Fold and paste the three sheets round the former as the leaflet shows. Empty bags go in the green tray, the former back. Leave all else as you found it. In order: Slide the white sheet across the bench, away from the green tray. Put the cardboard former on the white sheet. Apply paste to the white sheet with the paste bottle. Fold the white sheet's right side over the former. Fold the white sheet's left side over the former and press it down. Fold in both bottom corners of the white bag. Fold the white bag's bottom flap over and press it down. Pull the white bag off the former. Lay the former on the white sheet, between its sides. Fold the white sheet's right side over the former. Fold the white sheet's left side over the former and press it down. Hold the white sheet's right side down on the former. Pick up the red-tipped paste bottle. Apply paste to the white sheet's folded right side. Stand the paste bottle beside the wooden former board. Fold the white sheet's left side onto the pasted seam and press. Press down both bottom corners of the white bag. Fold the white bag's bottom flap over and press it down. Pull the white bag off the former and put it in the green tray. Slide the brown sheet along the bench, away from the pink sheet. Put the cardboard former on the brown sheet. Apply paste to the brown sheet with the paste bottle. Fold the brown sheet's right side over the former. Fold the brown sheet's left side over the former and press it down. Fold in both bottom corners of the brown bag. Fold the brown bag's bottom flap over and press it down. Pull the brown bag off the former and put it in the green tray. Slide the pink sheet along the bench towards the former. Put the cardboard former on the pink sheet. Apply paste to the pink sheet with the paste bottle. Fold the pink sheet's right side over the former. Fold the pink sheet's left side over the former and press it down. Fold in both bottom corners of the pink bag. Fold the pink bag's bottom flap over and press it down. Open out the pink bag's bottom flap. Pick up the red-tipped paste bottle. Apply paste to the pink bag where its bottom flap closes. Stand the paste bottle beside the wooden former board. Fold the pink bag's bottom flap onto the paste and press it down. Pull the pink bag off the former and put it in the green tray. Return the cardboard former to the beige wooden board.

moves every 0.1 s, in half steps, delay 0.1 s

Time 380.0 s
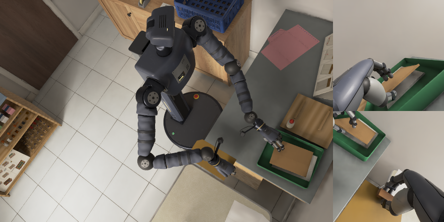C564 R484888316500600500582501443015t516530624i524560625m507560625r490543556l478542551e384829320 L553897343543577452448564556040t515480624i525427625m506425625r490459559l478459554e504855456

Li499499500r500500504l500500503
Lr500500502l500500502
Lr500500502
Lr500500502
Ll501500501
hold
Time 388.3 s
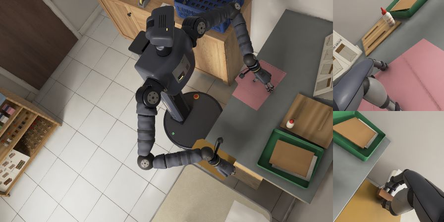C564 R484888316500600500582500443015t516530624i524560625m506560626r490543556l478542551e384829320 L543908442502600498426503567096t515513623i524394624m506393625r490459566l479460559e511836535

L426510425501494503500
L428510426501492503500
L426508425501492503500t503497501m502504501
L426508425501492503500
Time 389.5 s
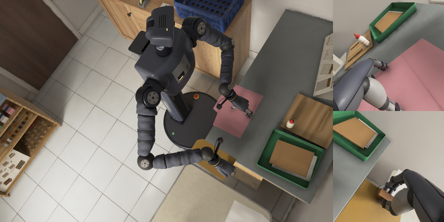C564 R484888316500600500582500443015t516530624i524560625m506560626r490543556l478542551e384829320 L510908405502600498417503556096t516512623i524394624m507393625r490459566l479460559e499864501

hold
Rt501519494i499491497
Lt501498500
Lt501497500m500506502
hold
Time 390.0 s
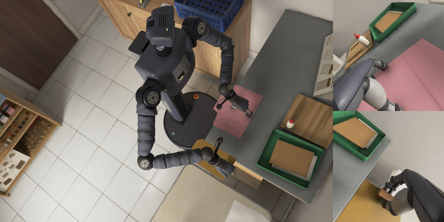C564 R484888316500600500582501443015t515530624i525560625m506560626r490543556l478542551e384829320 L510908405502600498417503556096t516511623i524394624m507393625r490459566l479460559e499864501

Lt501497501m500507502
Rt501517495i498493498m499493497 L493510496t501496501
Rt501515496i498494498m500494497 L481510484
Rt501514496 L466510470501502503500t502496501m501507501
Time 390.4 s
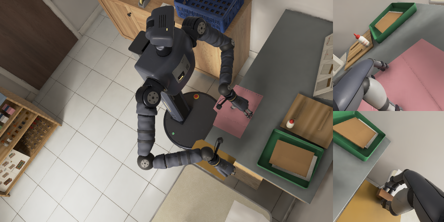C564 R484888316500600500582500443015t515530624i525560625m506560626r490543556l478542551e384829320 L510908405503600498417503556096t515511622i524394624m506393626r490459566l479460559e499864500

Rm500495498 L456510458501504503500
Rt501513496 L454510454501504503500
Ri499495498 L460510460501504503500t503497501m502505501
L470506471e493504470
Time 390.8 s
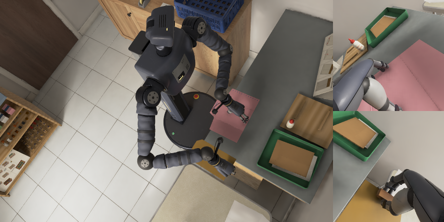C564 R484888316500600500582500443016t515530624i524560625m506560626r490543556l478542551e384829320 L502908397502600498418503558096t514510623i524394624m505395626r490459566l479460559e495867492

Rt501512497 L480500486m503504501
L493486496t502498501m503503501
L498460499t501500500
Rt501513496 L503440499t499504500m499497499
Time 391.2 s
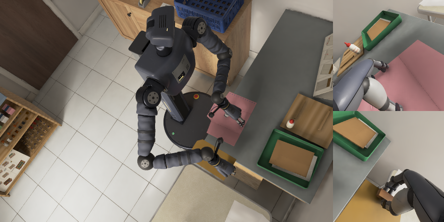C564 R484888316500600500582501443016t515530624i524560625m506560626r490543556l478542551e384829320 L498907393502600499419502558096t517507624i524394624m508398626r490459566l479460559e494868487

L508436502496498500500t498505499m498496499
L521442504488492501500t498490501i500506501m498503499
L536464505481486502500t499484501i500512501m499511499
L547484505477482502500i500513501m500511500e507496530
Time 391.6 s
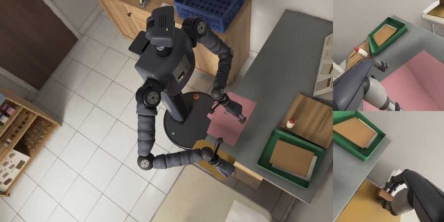C564 R484888316500600500582501443016t515530624i524560625m506560626r490543556l478542551e384829320 L500893393501600494417504556096t516509624i524396625m506396626r490459566l479460559e496867487

L551494505474478503500t500496500i500511500m500511500e504498536
L551496505472478502500t500498500i500504500m500505500
L551498505472478502500t500498500i500499500m500501500
L551498505472478502500t500493500i500499500m501500500r500500499
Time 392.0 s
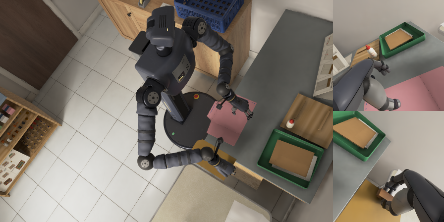C564 R484888316500600500582501443016t515530624i524560625m506560626r490543556l478542551e384829320 L513891393502596473409513539070t515496625i524410626m506410625r490459566l479460559e496867496

L551498505472478502500t499500500m500501500r500501500
L551498505472478502500t500496500i500503500m500504500
L551498505472478502500t500503500m500502500r500500501
L549498505472478502500e487502516
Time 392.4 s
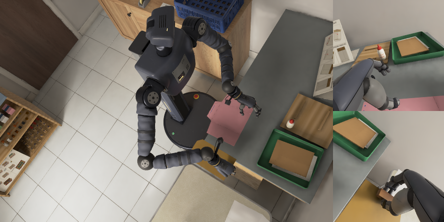C564 R484888316500600500582501443016t515530624i524560625m506560626r490543556l478542551e384829320 L523890394506590456404518522067t515493625i524410626m506411625r490460566l479460559e494867500

L549498505473478500500m500499500e487502512
R505500507 L552500504473478500500
R519504530e520510501 L550498503470478501500
R534508553 L550498503470478501500
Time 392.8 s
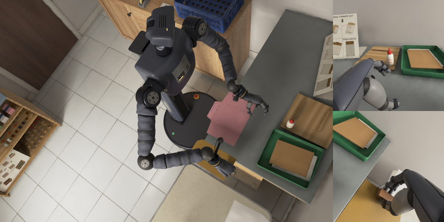C564 R485888316500600500582501443016t515530624i524560625m506560626r490543556l478542551e385830321 L534889394514579440402519502068t515495625i524411626m507412625r490460566l479460559e490868503

R546512573 L550500503472478502500
R553512582 L549500505472478502500
R554514588 L549498505472478502500
R554514588 L550498503472478502500e482508478
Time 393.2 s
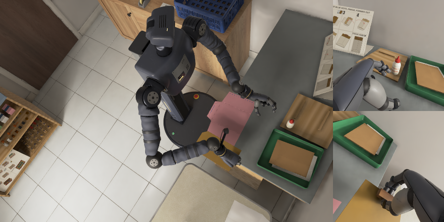C564 R494890331500600500582501443016t515530624i524560625m506560626r490543556l478542551e395837324 L546888394524564427403516482068t515495625i524411626m506412625r490460566l479460559e485871501

R555514586 L548500502472478502500e485508472
R555514586 L548500502472478502500e481510466
R556514589 L550500503472476502500e485508463
R554514588 L547498501474478503500e500502469
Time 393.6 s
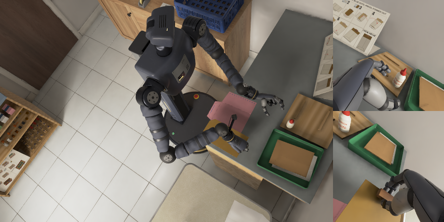C564 R506894350499600500582501443016t515530624i524560625m506560626r490543556l478542551e411847332 L558888394536548420407509463068t515495625i524411626m506412625r490460566l479460559e481873495

R554512588 L539498502477482502500e510498476
R553512582 L530500502484486501500e505498480
R545512572 L515500501491492500500
R532508552t500512497i500496499 L504498500
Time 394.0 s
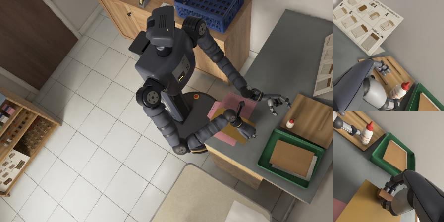C564 R518897369499600500582501443016t515530624i524560625m506560626r490543556l478542551e427852344 L567887395547535419413500450068t515495625i524411626m506412625r490460566l479460559e482873489

R516502526
R504500506
hold
hold
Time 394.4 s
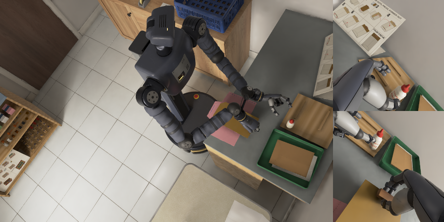C564 R523898376499600500582501443016t515530624i524560625m506560626r490543556l478542551e432853350 L568887395548534419414500449068t515495625i524411626m506412625r490460566l479460559e482873489

R506512505501496498500 L506512487
R512524513500494500500 L515526474
R512532513500494500500e509502509 L522536464
R511530510 L527540460
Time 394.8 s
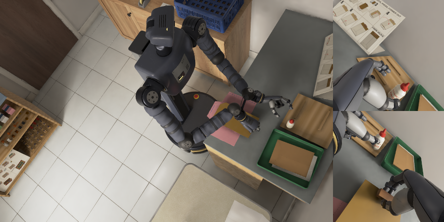C564 R524901378500600500584500445016t515530624i524560625m506560626r490543556l478542551e433854351 L569890392548534419414500449068t515495625i524411626m506412625r490460566l479460559e482872485

R506522505500498500500 L524536461
R501514503t501510497i499497499m500496498 L521528463
R499508502t500503499i500499499m500499499 L517520471
Rt500499500i500501500m500501500 L513512478t500496500i500503500m500504500
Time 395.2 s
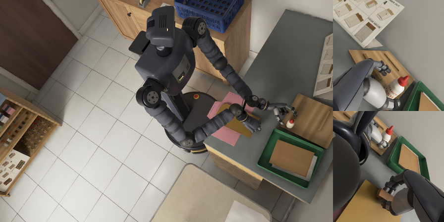C564 R526906379500600500585500447016t515530624i524560625m506560626r490543556l478542551e433855352 L575898383548534419414500449068t515495625i524411626m506412625r490460566l479460559e486870474

Rt500498500i500502500m500502500 L507508486i500504500m500505500
Rt500497500i500503500m500503500 L503504495t500496500i500504500m500505500
R500496500t500496500i500504500m500504500 Lt500496500i500504500m500505500
R500494500t500493500i500510500m500511500r500498504l501498502 Lt500496500i500504500m500505500
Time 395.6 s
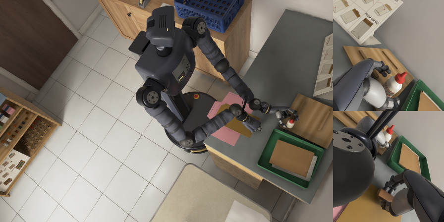C564 R525906379500600500585500447021t515527624i524563625m506562626r490543556l478542551e433855352 L577900380548534419414500449061t515491625i524415626m506416625r490460566l479460559e488868469

R500486500t500495500m500509500r500499504l500499503 Lt500496500i500504500m500505500
R498476499r500498507l501498506 Lt500496500i500505500m500505500
R500470500r500500504l500499504 Lt500496500i500505500m500505500
R500470500r500500503 Lt500496500i500505500m500505500
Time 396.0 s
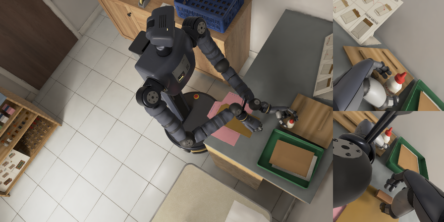C564 R525903379500600500585500447036t515521624i524572625m506572626r490541560l478540554e434854352 L577900380548534419414500449051t515487625i524420626m506422625r490460566l479460559e488868469

R500482500r500500502l500500502 Lt500496500i500505500m500505500
Rr500500502 Lt500496500i500506500m500505500
R500500500r500500502 Lt500496500i500506500m500505500
Rr500500502l501500501 Lt500495500i500506500m500505500
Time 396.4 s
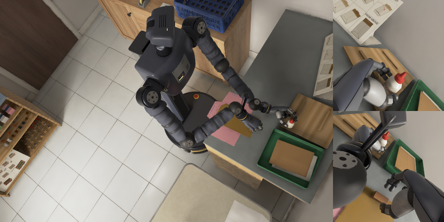C564 R525899379500600500585500447037t515521624i524572625m506573626r490541564l478539558e434853351 L577900380548534419414500449038t515482625i524428626m506429625r490460566l479460559e488868469

Rr500499501 Lt500499500i500506500m500505500
Rr500499501l500500501 Li500506500m500500499
Lt500494499i500502499m500502499r500500499
Lt500488498i500502499m500503499r500500497l500500498
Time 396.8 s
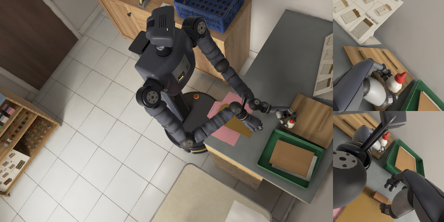C564 R525899379500600500585500447037t515521624i524572625m506573626r490540566l479539559e434853351 L577900380548534419414500449035t515482625i524433626m506432625r490460566l479460559e488868469

Ri499500500 Lt501485497i499504498m500505498
Lm500506498r500500497l500500497
Li499507499m499507498r500500497
Li499507499r500500497l501499498
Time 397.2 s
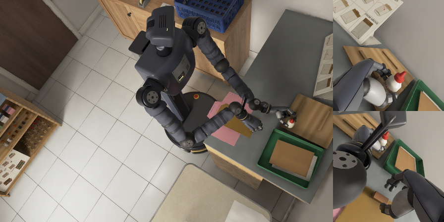C564 R525899379500600500585500447037t515521624i523573625m506573626r490540566l478539559e434853351 L577900380548534419414500449033t516479624i524432625m507431625r490460563l479460557e488868469

R498496499 L500498500r500500497l501499498
R490480488497500496500 L500486500503500499500
R480462477495502493500 L496470503505502498500r500500497l500500498e504502515
R468456466492504489500 L490460506514508494500e505504530
